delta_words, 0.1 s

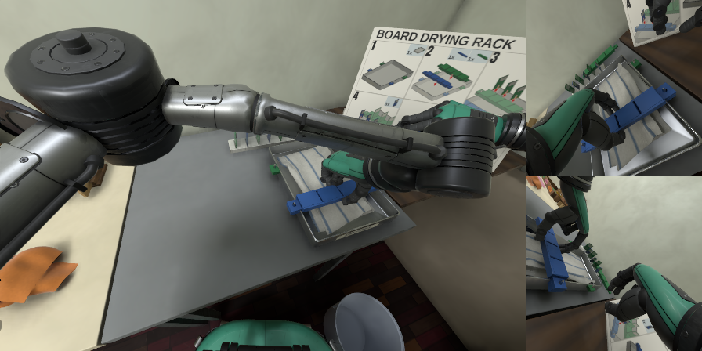R 325 263 329, -38 79 48, -77 -56 30, 20, tips 15 29 125, 23 64 125, 7 64 125, -10 40 66, -22 39 59. L 166 318 228, -2 100 -1, 28 0 -96, 38, tips 15 -20 124, 24 -73 125, 7 -73 125, -10 -43 56, -22 -42 51. Base. Head 1 32. Camera 369, -1 76 65, 100 1 0

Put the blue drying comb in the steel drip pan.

R right 0 close 1t500500500i500500500m500499500r500500500l500500500 L right 0 open 14t500506500i499493500m500493500r501503504l500501503 B500500500
